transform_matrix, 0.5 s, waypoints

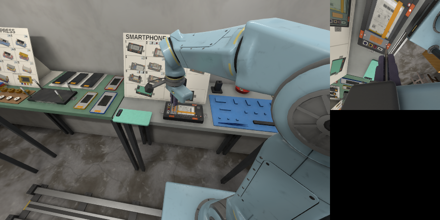R 387 213 99, 1 -2 -100, -77 -63 0, 7. Base. Head 8 46. Camera 19 196 426, 69 10 -72, 14 -99 0
matrix: 0.633 -0.774 0.008 0.387 -0.774 -0.633 -0.017 0.213 0.018 0.005 -1.000 0.099; gripper: 0.007
base: 0.000 0.000 0.000
head: 0.141 0.802

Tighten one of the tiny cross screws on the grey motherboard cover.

matrix: -0.307 -0.952 0.000 0.387 -0.952 0.307 -0.015 0.210 0.015 -0.005 -1.000 0.093; gripper: 0.000
